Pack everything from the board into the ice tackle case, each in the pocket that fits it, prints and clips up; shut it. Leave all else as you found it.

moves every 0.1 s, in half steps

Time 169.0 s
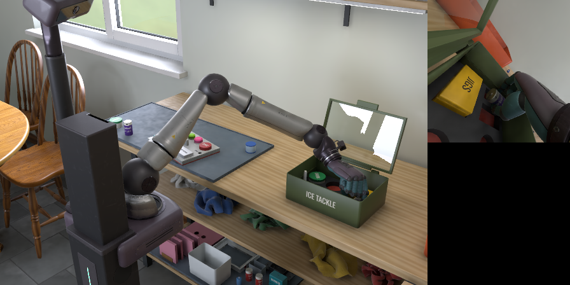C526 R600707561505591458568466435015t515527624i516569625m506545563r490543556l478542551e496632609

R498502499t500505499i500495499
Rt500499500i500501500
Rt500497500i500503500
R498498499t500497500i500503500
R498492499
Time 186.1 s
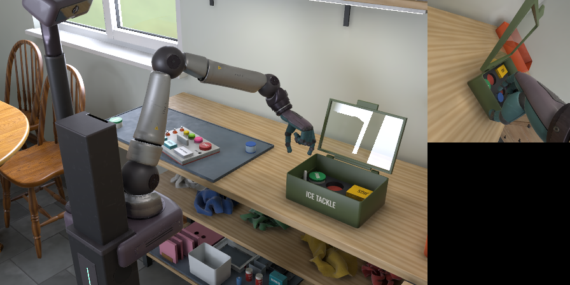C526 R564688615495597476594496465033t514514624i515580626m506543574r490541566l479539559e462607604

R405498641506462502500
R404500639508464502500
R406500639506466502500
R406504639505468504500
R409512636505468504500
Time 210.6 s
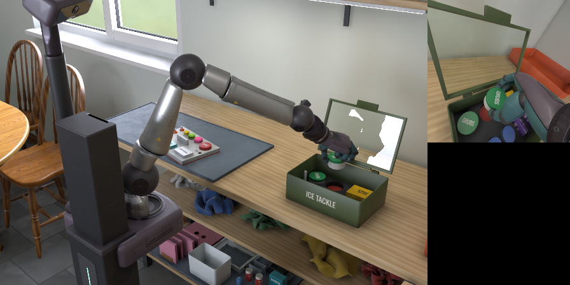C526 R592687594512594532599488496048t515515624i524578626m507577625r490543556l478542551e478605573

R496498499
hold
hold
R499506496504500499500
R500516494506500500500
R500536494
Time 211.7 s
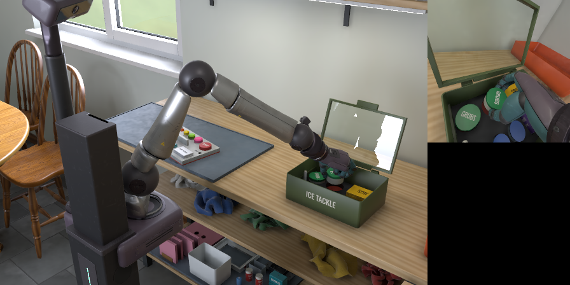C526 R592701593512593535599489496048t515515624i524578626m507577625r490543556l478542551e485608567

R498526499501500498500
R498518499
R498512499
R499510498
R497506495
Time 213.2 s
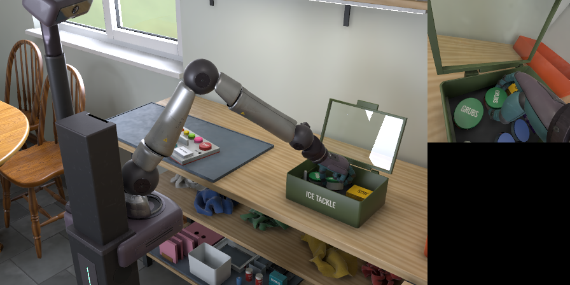C526 R593708594509597520600492497048t516515624i524579626m507577625r490543556l478542551e487611579

R497502497
hold
hold
R496488499
R496472499
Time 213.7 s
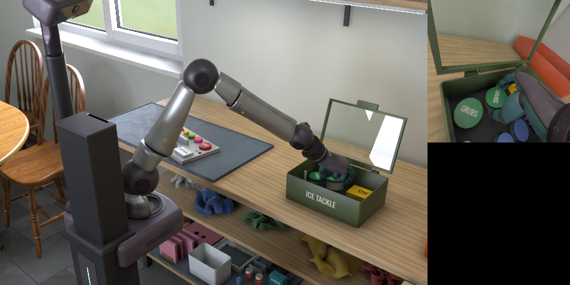C526 R593707594509598520600492497048t516515624i524579626m507577625r490543556l478542551e487611580

R496452499504500499500
R497434497509500496500
R497426495514500496500
R497422497516500496500
R497428497516500496500
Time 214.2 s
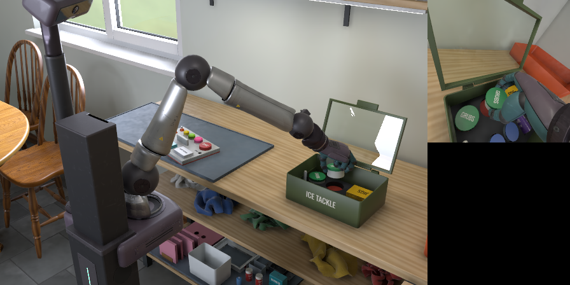C526 R592694594511596527599490496048t516515624i524579626m507577625r490543556l478542551e482607577

R496434499514500496500t499512499i499493499
R496450499
R498464499
R499480498
R498490499502500501500
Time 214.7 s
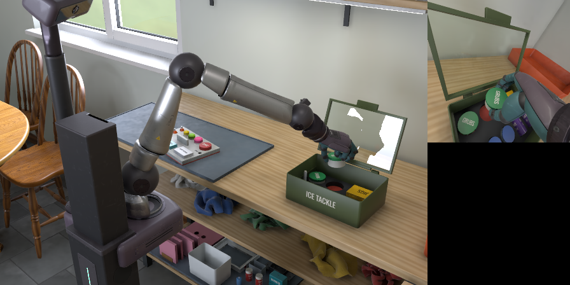C526 R592686594512594532599488496048t514515625i524578625m507577625r490543556l478542551e478605575

hold
hold
R500500500496492499500t502512498
R502504501492486500500
R502510501490482499500
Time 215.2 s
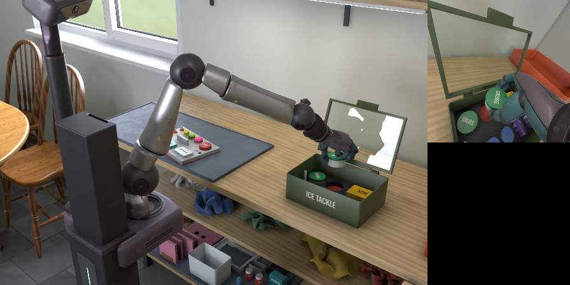C526 R593686594511595530599489501048t515515624i524578625m507577625r490543556l478542551e478605575

R501520502490484499500
R499538502
R498556499
R498570499500498500500
R499572498
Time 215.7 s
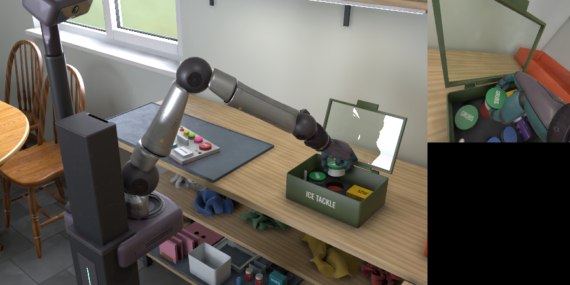C526 R593696595509596528599488507048t515515624i524579625m507577625r490543556l478542551e483607573

R498562499
R496544499
R496528499
R496518499
R498514499
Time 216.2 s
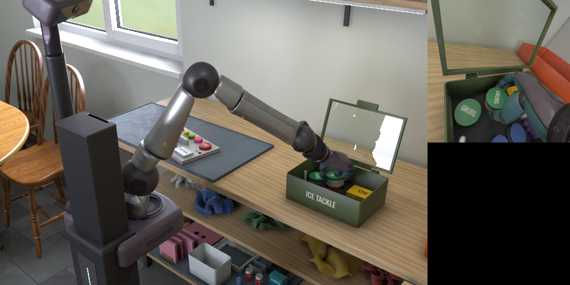C526 R593704594509596528599488507048t515515624i524579625m507577625r490543556l478542551e487610569

R498510501
R494506505
R490502505
R493502504502500501500
R496504501503500503500
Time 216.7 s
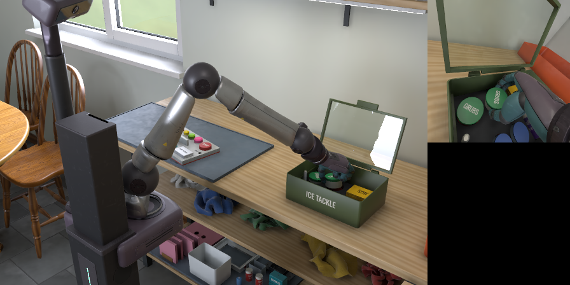C526 R592706595509596528599488507048t515515624i524579625m507577625r490543556l478542551e488610569

R501510496508500509500
R504512493511500513500
R507512491514500517500
R507510490516500517500
hold
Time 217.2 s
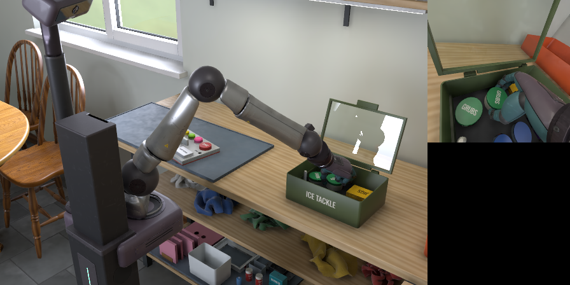C526 R593708594500593536600498507047t516516624i524578625m507578625r490543556l478542551e491613568

R502504494507500506500
hold
R498498499
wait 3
Rt500508499i500495499m500496499
R498500499t500503500i500498500m500499500
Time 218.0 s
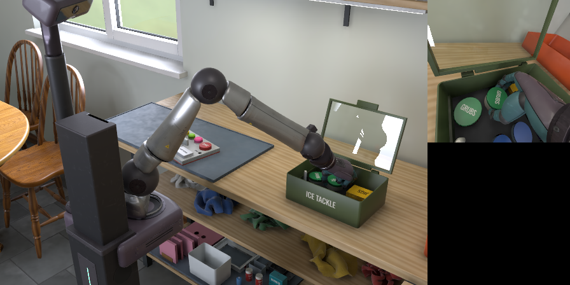C526 R593708594498593538600499507047t516515624i524578625m507577625r490543556l478542551e493614567

Rt500499500i500501500m500501500
R498496499t500497500i500504500m500503500
R498492499t500495500i500506500m500506500
R498484499t500496500
R498468499m500503500
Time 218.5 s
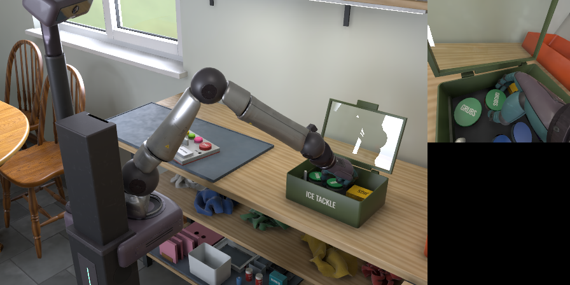C526 R593708594498593538600499507056t516511624i524583625m507582625r490543556l478542551e492613568

R496448499500498500500t499508500i499493500m500494500r500497510l501497509
R495424503500490500500t499513500i499488500m500488500
R490408505498478501500t499513500i500488500r500498509
R474406518496460501500t500501500i500499500m500499500
R453412532493446502500t500504500i500498500m500499500r499500500l500501499
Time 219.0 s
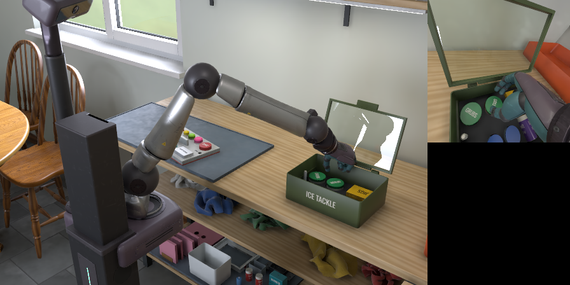C526 R592693595494593536599500517036t515522624i524573625m507573625r490540566l479539560e488610569

R430430548493436502500t500502500i500495500m500496500r500500501l500501500
R414444561492432500500i500495500m500496500
R398462571494430500500t500503500i500496500m500496500l500500501
R390474577494430500500t500505499m500499500r500500499l500499500
R390484577494430500500t500502500m500499500r500500499
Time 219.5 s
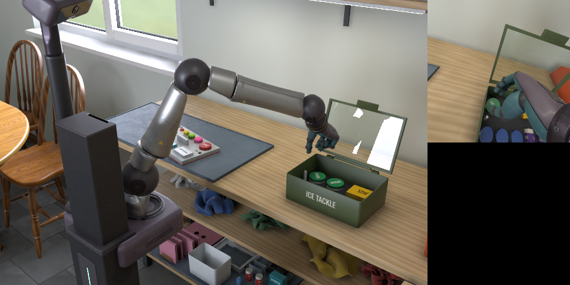C526 R574682607479595525580502560029t515525624i524569625m507569625r490540567l478539560e481606567

R394490573492430498500t500503500i500497500m500499500
R400492571493430496500t500499501i500499500
R403494568493430496500t500499500i500501500
R406494565495430496500i500501500
R409496563495430496500i500501500
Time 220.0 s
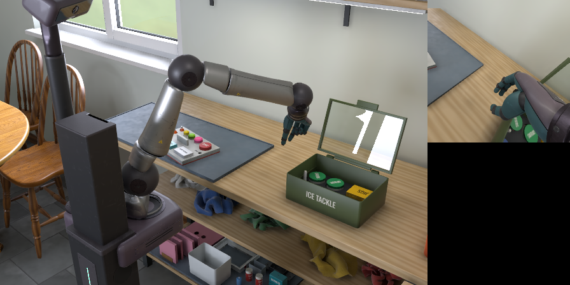C526 R554681621474596507542505591028t515526624i524568626m507568625r490540566l478539559e478604569

R410494559495430494500
R412494560495430494500
R413494558497430495500
R413494558498430493500
R413496558498432493500e496502528
